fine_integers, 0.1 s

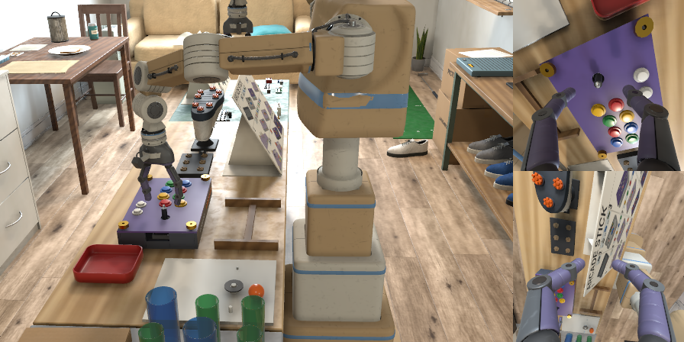R 302 -316 331, 0 0 -100, -99 -14 0, 38, tips 0 -27 146, 0 27 147. L 466 173 116, -4 1 -100, 94 -34 -4, 69, tips 0 44 152, 0 -42 152. Base. Camera 157 1364 749, 5 -90 -43, -100 -5 -2
30161,-31606,33059,23717,-20587,-55,3774,0,-2728,14559,0,2706,14658,46620,17331,11620,-25448,-17903,365,6900,0,4396,15173,0,-4164,15175,0,0,0

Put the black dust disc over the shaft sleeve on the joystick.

30173,-31604,33059,23708,-20581,-43,3778,0,-2719,14586,0,2666,14681,46617,17325,11616,-25447,-17901,368,12610,0,7326,14671,0,-7391,14698,8,0,-6
